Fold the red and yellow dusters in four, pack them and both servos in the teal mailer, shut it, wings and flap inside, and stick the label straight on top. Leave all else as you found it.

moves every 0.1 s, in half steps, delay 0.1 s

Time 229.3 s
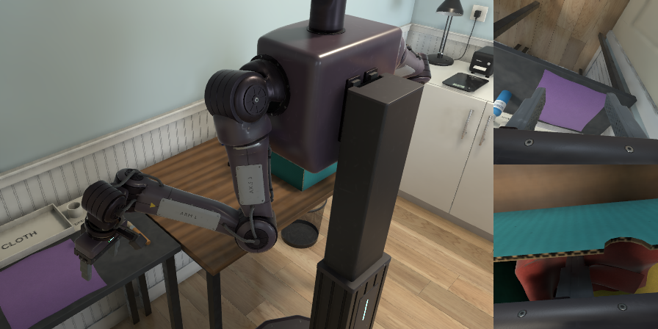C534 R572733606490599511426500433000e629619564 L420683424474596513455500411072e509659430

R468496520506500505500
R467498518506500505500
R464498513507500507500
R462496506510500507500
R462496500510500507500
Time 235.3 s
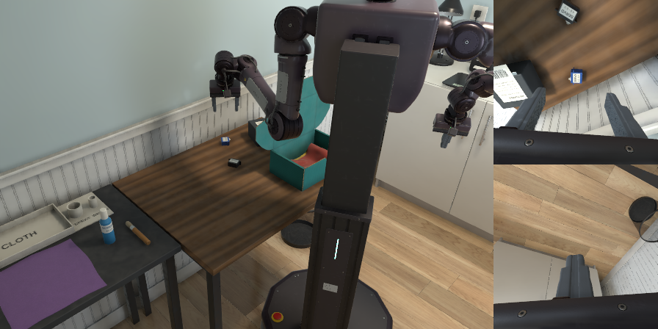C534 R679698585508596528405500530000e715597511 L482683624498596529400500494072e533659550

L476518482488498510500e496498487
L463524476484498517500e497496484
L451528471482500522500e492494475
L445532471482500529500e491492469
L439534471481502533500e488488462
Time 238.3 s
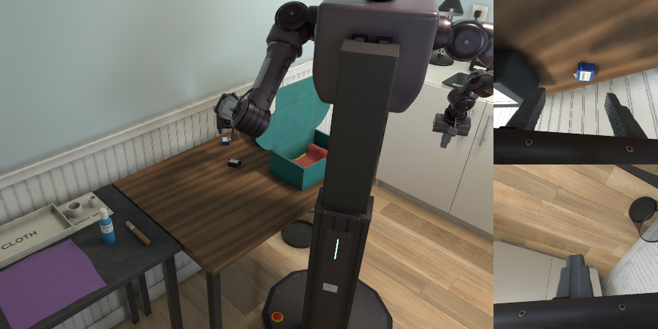C534 R679698585508596528405500530000e715597511 L485713635494578562400500490072e506638519

L478548543
L477548541
L481548539
L482544537
L488538529
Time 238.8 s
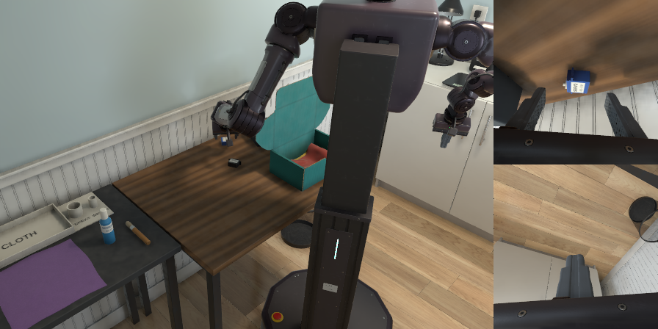C534 R679698585508596528405500530000e715597511 L480727647494578562400500490072e503645533

L493532523
L495530518
L498528515
L499518509
L501504502500502500500
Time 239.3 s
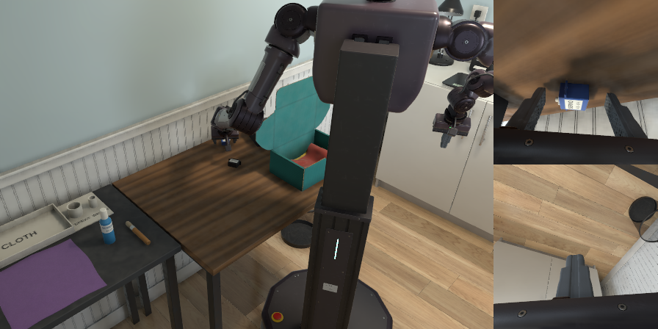C534 R679698585508596528405500530000e715596511 L478735653494578563400500490072e502649543

hold
L499498498500500500460
L499498498500500500460
L499498498500500500460
hold
L500500500500500500460
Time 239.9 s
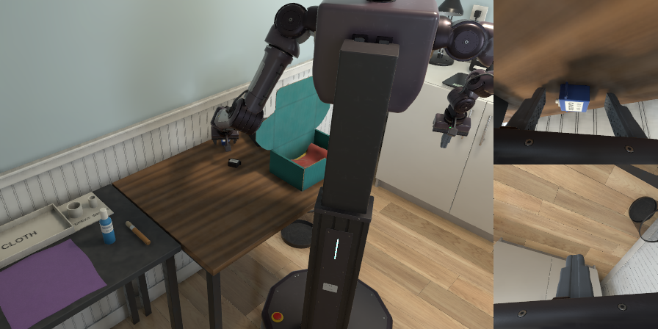C534 R679698585508596528405500530000e715596511 L478736653494578562400500491065e502649543

L500500500500500500460
L499498498500500500464
hold
hold
hold
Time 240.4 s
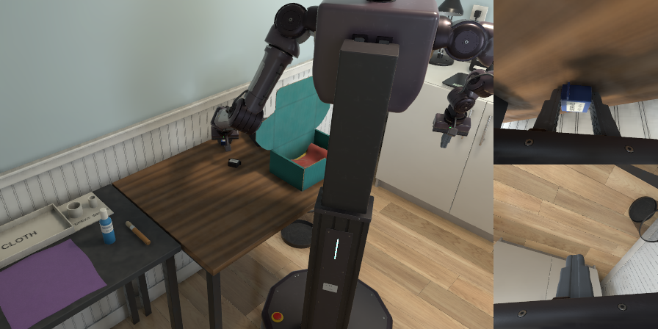C534 R679698585508596528405500530000e715597511 L478736653494578562400500491033e502649544

L499494498
L499468498
L499440498
L499426498
L499430498
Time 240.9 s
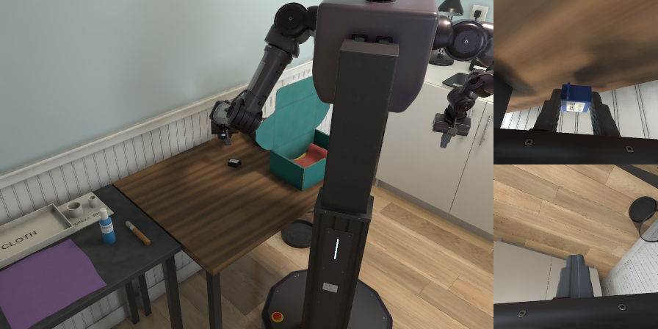C534 R679698585508596528405500530000e715596511 L478727653494578562400500491033e501648541

L500458500
hold
hold
hold
L499498498
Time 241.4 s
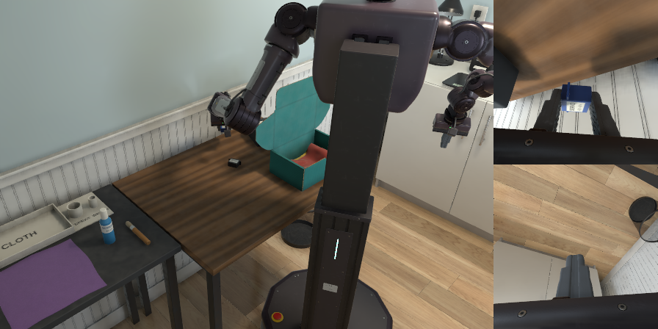C534 R679698585508596528405500530000e715597511 L478720653494578562400500491033e500646538

hold
L501496497
hold
hold
hold
Le485490498
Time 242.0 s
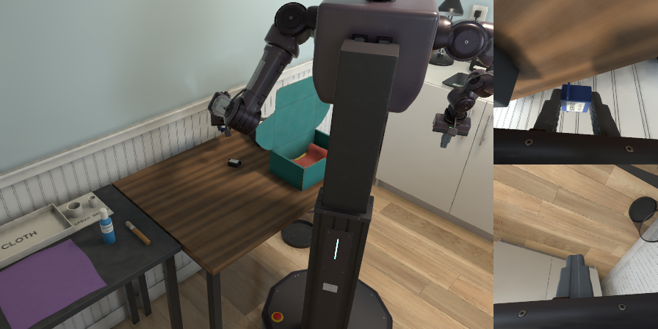C534 R679698585508596528405500530000e715597511 L478719653494578562400500491033e500646538

Le458472498
L497498499e440460504
Le438454509
L499498498502500499500e440450514
Le441448520
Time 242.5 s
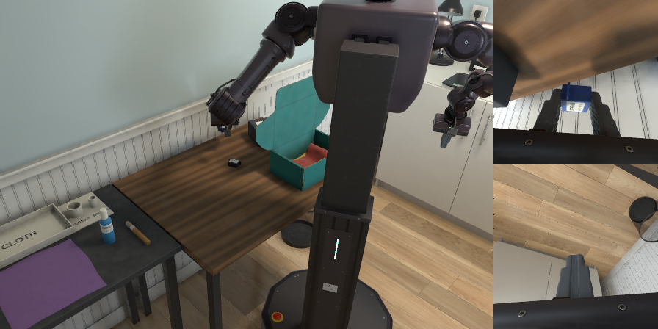C534 R679698585508596528405500530000e715597511 L478719653494578562400500491033e489638538

Le445450525
Le449450532
Le453448538
Le457448543
Le462450547
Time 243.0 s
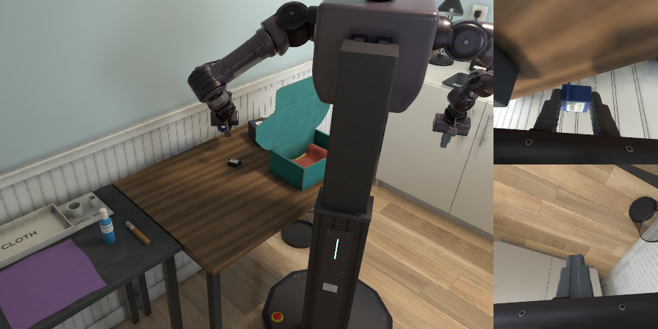C534 R679698585508596528405500530000e715597511 L478719653494578563400500491033e474624546

Le467450550
Le471448555
Le477452560
Le483456560
Le488458562
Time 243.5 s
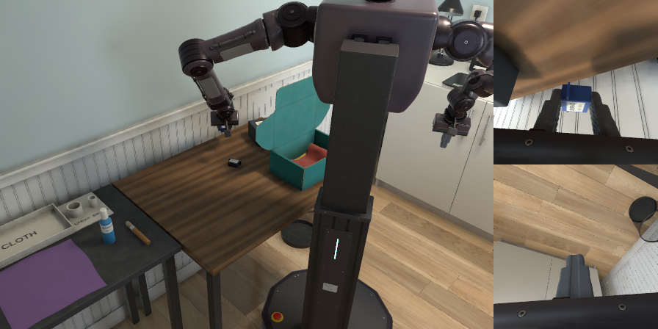C534 R679698585508596528405500530000e715597511 L478719653495578563400500491033e465609560

Le494462561
Le498468555
Le501472552
Le503480545
L500496492498502501500e505476542
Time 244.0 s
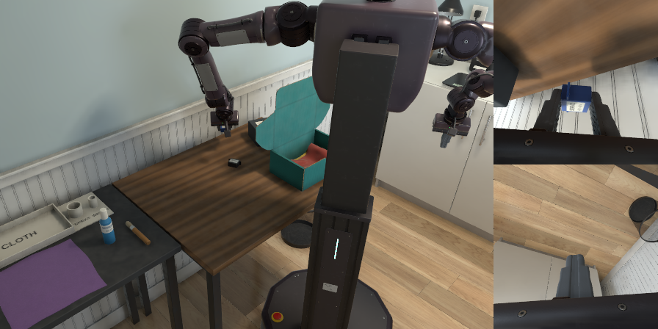C534 R679698585508596528405500530000e715596511 L478719653495578563400500491033e463599576

L495488451492506500500e511440568
L491480411485512500500e519414588
Re500502500 L489478390482514501500e526422571
L489476388480514502500e522440545
L489476388481514500500
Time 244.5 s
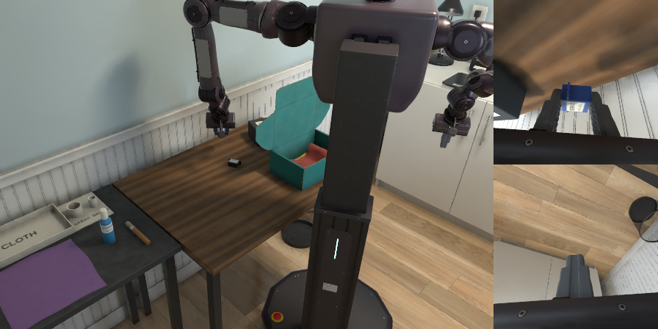C534 R679698585508596528405500530000e715596511 L476715634499585553400499500033e467583594

L492480387481516500500e515468522
L497484388480516502500e510478512
L502486391480514502500e507484508
L508492391480512502500e503492503
L516498388478510503500e499500496
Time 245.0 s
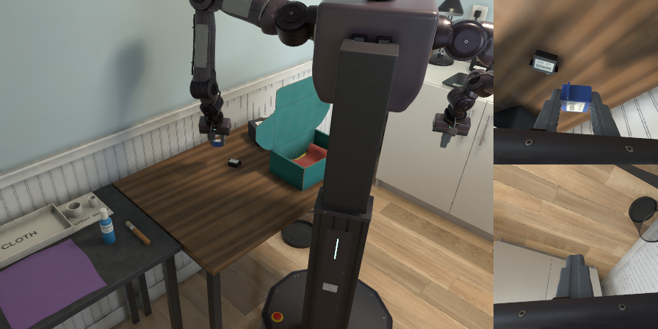C534 R679698585508596528405500530000e715596511 L475710604504593536401499514033e471574600

L525502390478510503500e496506493
L528504389478510503500
L535506395478508505500
L541506403480504504500
L554502416482500503500
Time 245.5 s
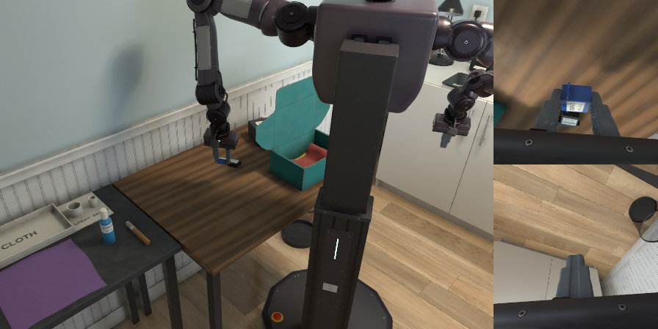C534 R679698585508596528405500530000e715596511 L483712574503599516402499522033e470576598

L563500426486496502500
L574498442490490501500
L584494455492486500500
L595492469494482500500
L604492478496480499500
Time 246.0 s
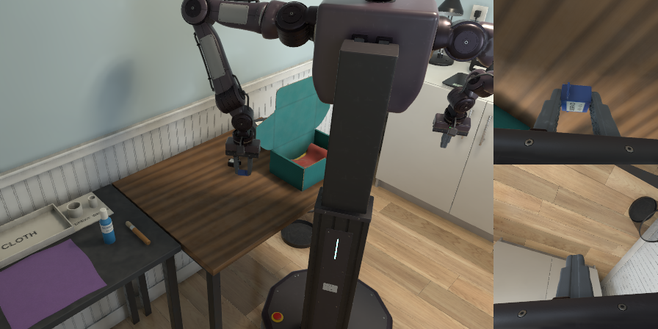C534 R679698585508596528405500530000e715597511 L503711558501600504401500514033e466583591

L605490482498478501500
L602488485500476500500
L596486500502474499500
L587484517502472499500
L579480538504470501500
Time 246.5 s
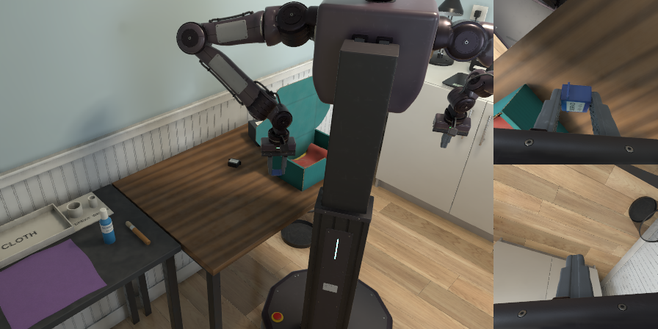C534 R679698585508596528405500530000e715597511 L531708556500600503400500491033e463600575

L567478555507470502500e517570459
L546484548507476502500e518560478
L528490535506486500500e519546488
L519494528504490501500e522542497
L519494528504490501500e528548515
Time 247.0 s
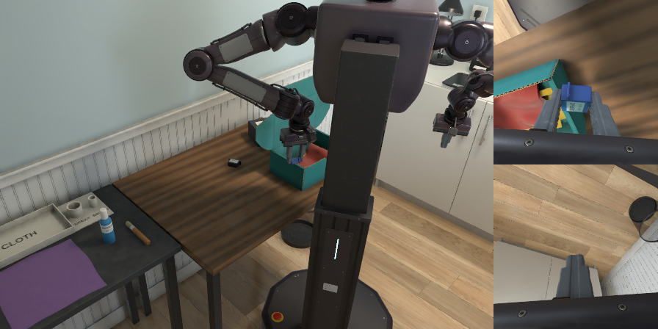C534 R679698585508596528405500530000e715597511 L545704568497600508405500470033e467616565

L520494530504490501500e535554539
L521494527504490501500e540552567
L518496526504494501500e542534588
L515500527505496503500e534516584
L512500526505496503500e526504565
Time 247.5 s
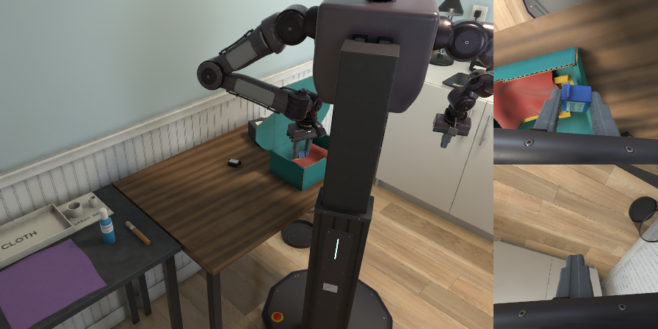C534 R679698585508596528405500530000e715597511 L551702575496599512407501462033e476629579

L515498522505496503500e518500545
L517498520505496503500e514502533
L517496522504496501500e516506524
L526498536507496502500e522512525
L542504562513496507500e541522538
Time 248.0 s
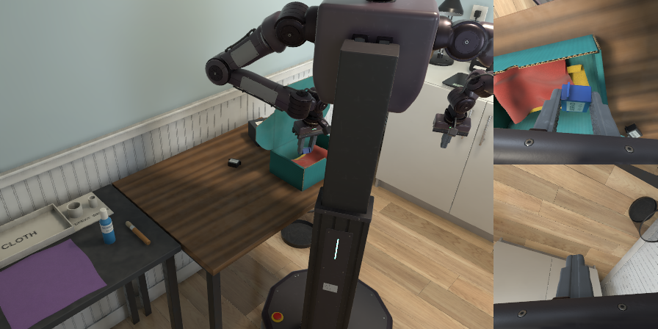C534 R679698585508596528405500530000e715596511 L556702583493598516409500458033e482630592

L556506585518498509500
L561506590519498509500
L549504571516498505500
L523500535
L502498506503500501500
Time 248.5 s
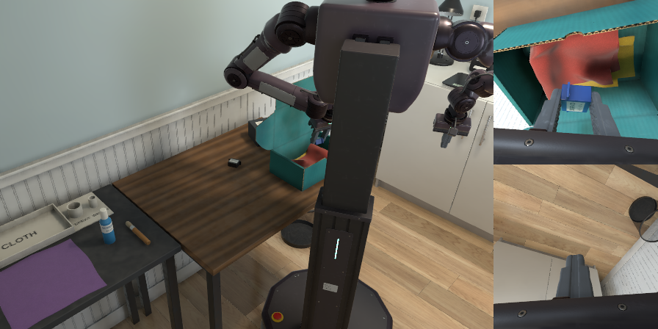C534 R679698585508596528405499530000e715596511 L570704603485594530410500456033e496637602

L495498497502500499500
L497500499
hold
L496510499
L487532504
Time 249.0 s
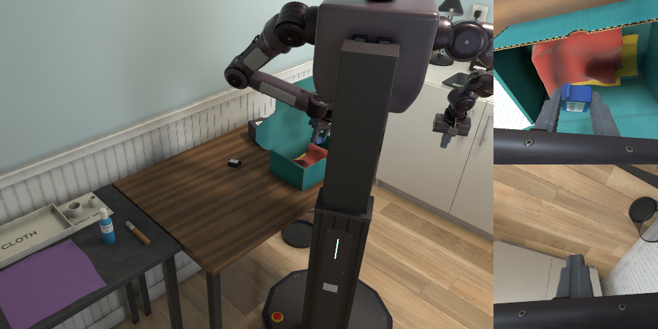C534 R679698585508596528405500530000e715596511 L569704604485594531410500456033e497637602

L481550508503500501500
L480554508
L483544507
L490522501
hold
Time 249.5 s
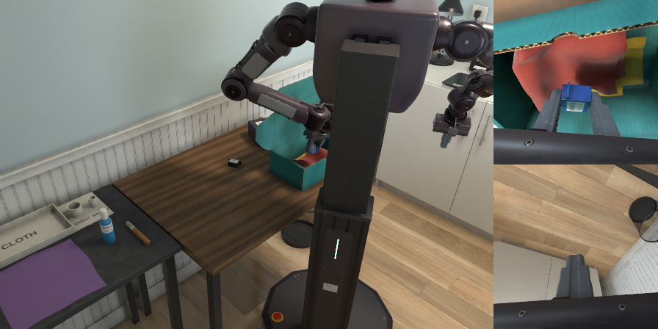C534 R679698585508596528405500530000e715596511 L565717606484594531410500456033e494642590

hold
hold
L497498499
L497510499
L497536503
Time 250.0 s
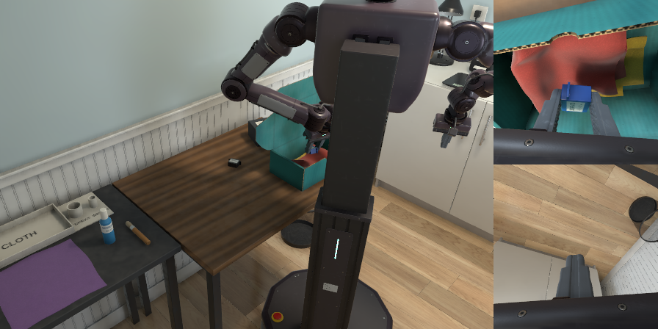C534 R679698585508596528405500530000e715596511 L565717606485594532410500456033e494642589

L493554504
L490560503
L492550502502500499533
L494524502
hold
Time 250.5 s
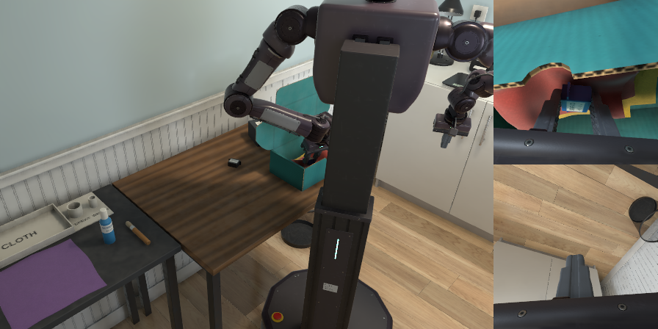C534 R679698585508596528405500530000e715596511 L564730607484593532410500456033e496648572

hold
hold
hold
hold
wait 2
L499498498
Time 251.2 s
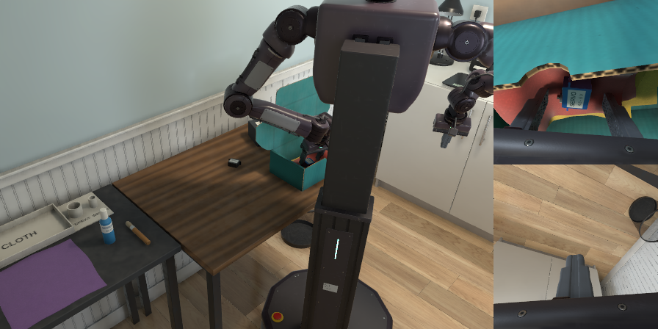C534 R679698585508596528405500530000e715596511 L564730607484593532410500456066e495648571

L499482498
L499450498
L505428494
L512424486e500462615
L515424481e509452617
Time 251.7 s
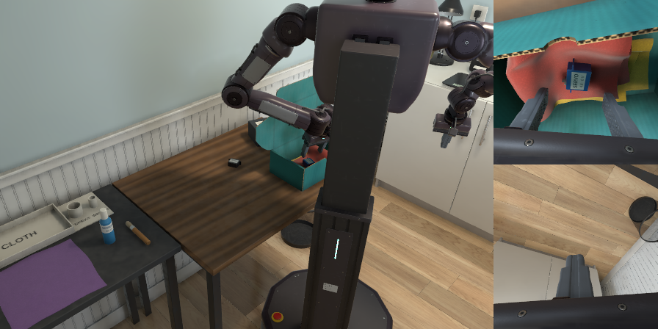C534 R679698585508596528405500530000e715597511 L565719606485594532410501456066e494645582

L516420476e521454602
L515428474e523466575
L507460483e513484534
L500488492e504498507
L497498497e501502497
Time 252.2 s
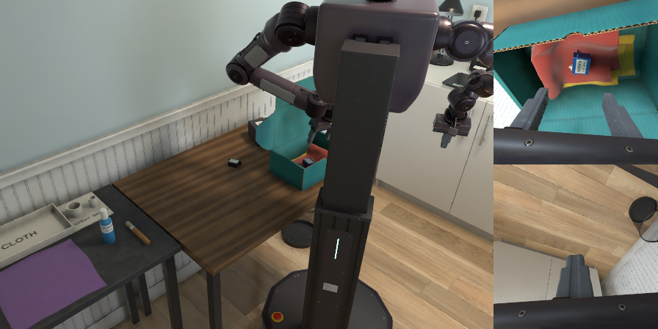C534 R679698585508596528405500530000e715596511 L569703602485593532410500456066e498635606

Le501502497
hold
L490498488497500499506
L466498452488502495500
L444498419481502491500
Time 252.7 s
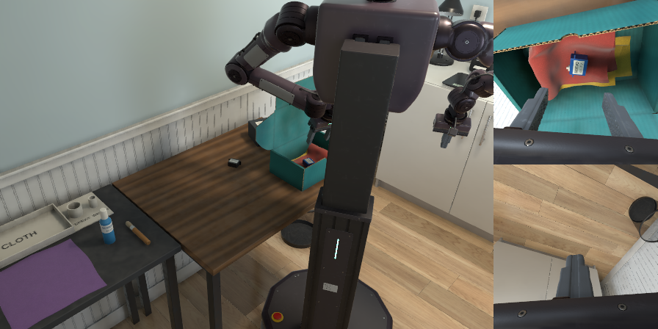C534 R679698585508596528405499530000e715596511 L567703600485594530410500456066e497634605

L436498409480502489500
L441498418482504491500
L460498443487504493500
L477500467493504498500
L485502478496504499500e491502478
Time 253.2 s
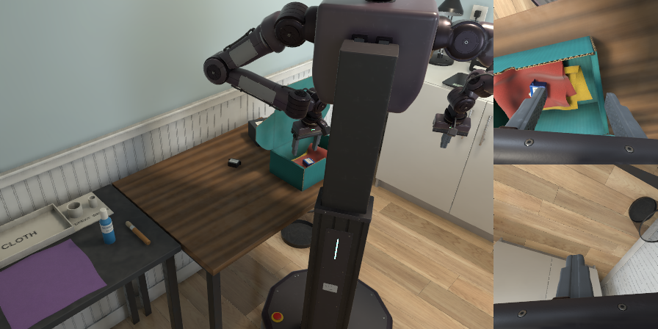C534 R679698585508596528405500530000e715596511 L554702580493599515409500459072e481628591

L487502479495504497500e491504465
L484502476495504497500e485502450
L482502476497504499500e475498439
L482502476497504499500e469486422
L480502475496504499500e463468415
